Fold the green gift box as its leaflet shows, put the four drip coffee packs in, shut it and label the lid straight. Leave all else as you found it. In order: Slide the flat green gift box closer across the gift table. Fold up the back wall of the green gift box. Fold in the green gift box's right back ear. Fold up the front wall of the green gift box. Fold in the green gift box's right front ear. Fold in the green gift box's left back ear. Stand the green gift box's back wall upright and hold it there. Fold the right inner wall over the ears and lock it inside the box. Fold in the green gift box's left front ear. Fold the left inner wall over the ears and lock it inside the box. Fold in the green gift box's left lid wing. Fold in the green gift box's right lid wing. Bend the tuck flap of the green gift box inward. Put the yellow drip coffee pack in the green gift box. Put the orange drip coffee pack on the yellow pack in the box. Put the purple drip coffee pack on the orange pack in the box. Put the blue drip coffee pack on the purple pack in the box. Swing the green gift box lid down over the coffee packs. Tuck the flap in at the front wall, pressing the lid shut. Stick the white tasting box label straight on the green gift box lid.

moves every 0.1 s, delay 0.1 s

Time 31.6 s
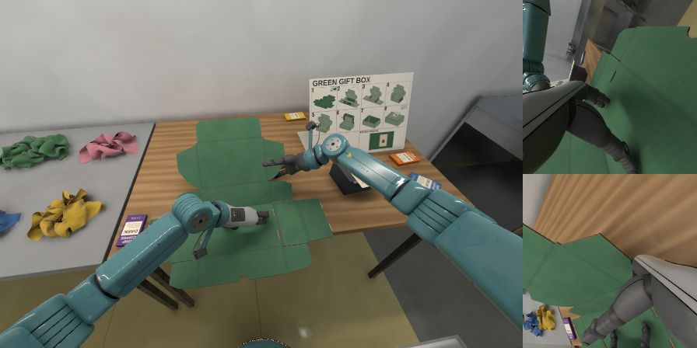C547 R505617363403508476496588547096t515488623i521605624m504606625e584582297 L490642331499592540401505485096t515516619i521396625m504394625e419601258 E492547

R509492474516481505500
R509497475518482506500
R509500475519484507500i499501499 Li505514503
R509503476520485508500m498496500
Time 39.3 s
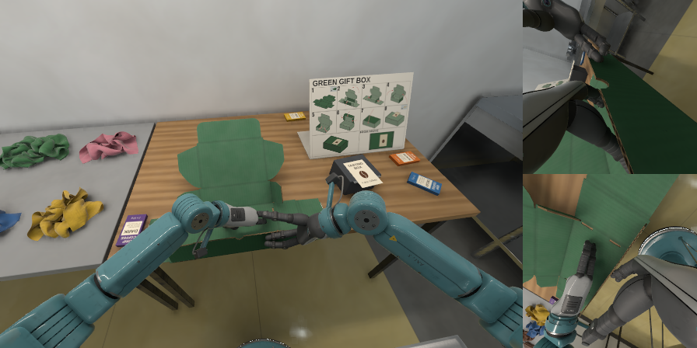C547 R506615315400509504509600499096t515488623i518603625m504607625e603597266 L490642331498592540401505485096t515516619i521396625m504394625e419601258 E492547

R498500510i504501500
Ri505504499
Ri505504499
Ri505504499
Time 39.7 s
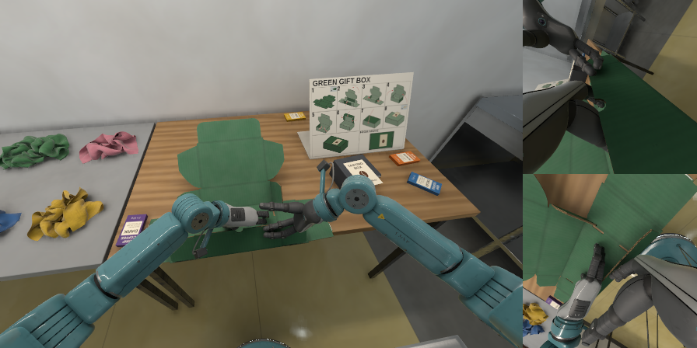C547 R505615318401510499510599499096t515488623i520602625m504607625e601597268 L490642331499592540401505485096t515516619i521396625m504394625e419601258 E492547

Ri505504499
Ri505504498
Ri505505498
hold
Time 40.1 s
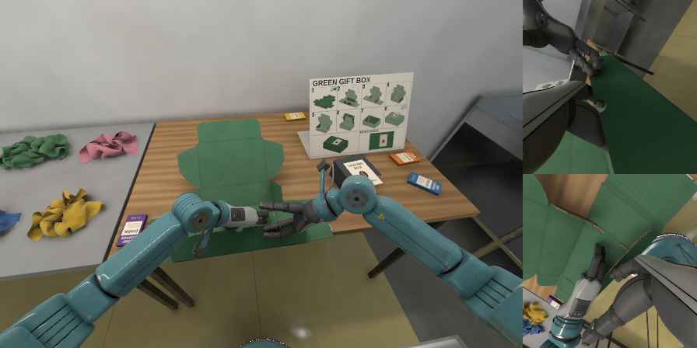C547 R505615318401510499510599499096t515488623i521603625m504607625e601597268 L490642331499592540401505486096t515516619i521396625m504394625e419601258 E492547

R503502489501505502500i505506498
R505503470502512504500
R511509461501512504500i503507497 Li504514503
R517516467501509503500i501505498
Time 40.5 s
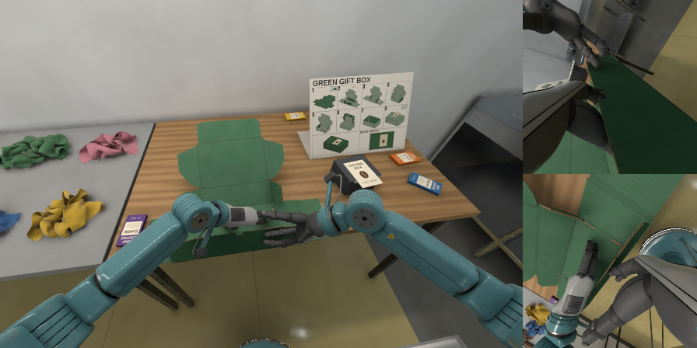C547 R507616309401506511506600499096t515488623i525607624m504607625e607598256 L490642331499592540401505485096t515516619i521396625m504394625e419601258 E492547

R525521481500502501500i500503499
R533521492500495499500
R539517501500492497500i497498500
R541511506500491496500i496497501
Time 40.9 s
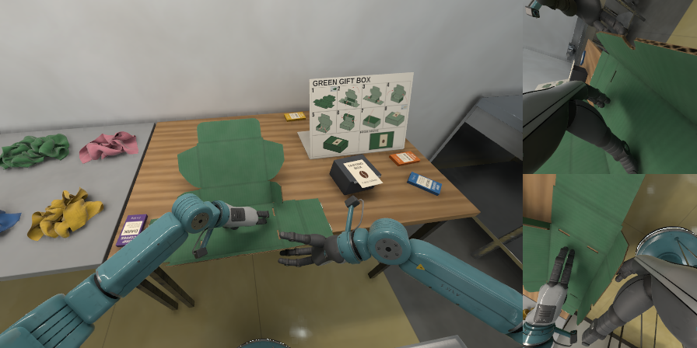C547 R520624303401507509507600500096t515488623i524609623m504607625e618589249 L490642331499592540401505485096t515516619i521396625m504394625e419601258 E492547

R532503514499491497500i497497501
R518495525499492498500
R503490532500492499500
R492489534500491500500
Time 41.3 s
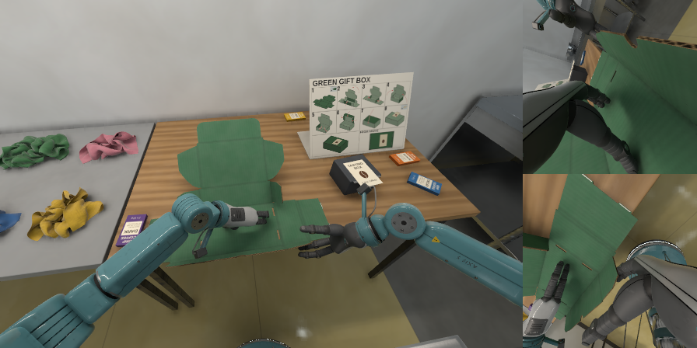C547 R529623312401510496510599500096t515488623i521606624m504607625e619586256 L490642331499592540401505485096t515516619i521396625m504394625e419601258 E492547

R482490530500490500500
R473491525501488500500
R467494515501487500500
R464498506500487500500i502499500
